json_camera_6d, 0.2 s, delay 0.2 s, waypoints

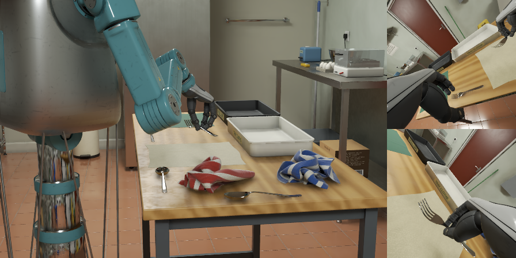R 21 -9 1669, 0 98 21, 88 -10 46, 2, tips 15 39 124, 22 55 125, 4 56 125. L -248 -156 1869, 0 98 21, -87 10 -47, 45, tips 15 -17 124, 21 -77 125, 4 -77 125. Base. Camera 437, -1 -98 -21
{"right": {"position": [0.021, -0.009, 1.669], "rotation": [-0.468, -0.186, 0.864, 0.884, -0.104, 0.457], "gripper": 0.002, "thumb": [0.015, 0.039, 0.124], "index": [0.022, 0.055, 0.125], "middle": [0.004, 0.056, 0.125]}, "left": {"position": [-0.248, -0.156, 1.869], "rotation": [0.485, 0.183, -0.855, -0.874, 0.102, -0.474], "gripper": 0.045, "thumb": [0.015, -0.017, 0.124], "index": [0.021, -0.077, 0.125], "middle": [0.004, -0.077, 0.125]}, "base": [0.000, 0.000, 0.000]}

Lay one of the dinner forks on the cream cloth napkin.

{"right": {"position": [-0.037, 0.022, 1.705], "rotation": [-0.183, -0.203, 0.962, 0.983, -0.044, 0.177], "gripper": 0.000, "thumb": [0.016, 0.052, 0.119], "index": [0.020, 0.048, 0.122], "middle": [0.004, 0.053, 0.124]}, "left": {"position": [-0.248, -0.156, 1.869], "rotation": [0.487, 0.182, -0.854, -0.873, 0.114, -0.473], "gripper": 0.046, "thumb": [0.016, -0.016, 0.124], "index": [0.021, -0.077, 0.125], "middle": [0.004, -0.077, 0.125]}, "base": [0.000, 0.001, 0.000]}
